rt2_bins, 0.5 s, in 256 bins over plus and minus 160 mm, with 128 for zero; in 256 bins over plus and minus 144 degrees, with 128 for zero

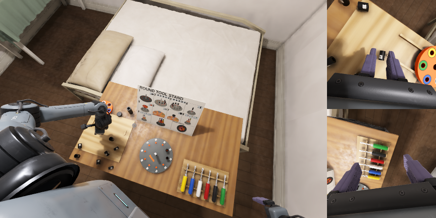R 300 -400 318, 0 0 -100, -71 -71 0, 94. L 99 502 97, -37 37 -85, 71 70 -1, 26. Base. Camera 204 34 1010, 29 22 -93, 61 -79 0

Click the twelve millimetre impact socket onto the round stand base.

0 128 128 128 128 128 128 0 131 133 108 129 129 128 185 128 128 128
